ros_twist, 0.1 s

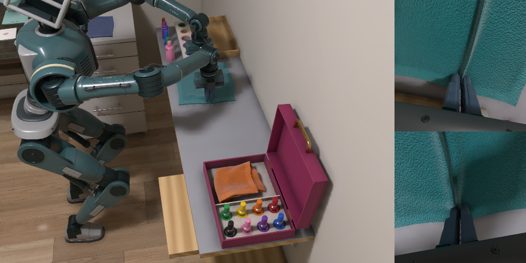R 579 -115 817, 1 0 -100, 100 0 1, 4. L 579 110 816, -1 0 -100, -100 -1 1, 4. Base. Camera 323 -1381 1910, 12 70 -70, 99 -17 -1

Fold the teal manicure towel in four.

right_twist: {linear: {x: 0.006, y: -0.001, z: 0.047}, angular: {x: 0.00, y: 0.00, z: 0.00}}
right_gripper: {position: 0.000}
left_twist: {linear: {x: 0.001, y: 0.002, z: 0.047}, angular: {x: 0.00, y: 0.00, z: 0.00}}
left_gripper: {position: 0.000}
cmd_vel: {linear: {x: 0.000, y: 0.000}, angular: {z: 0.00}}
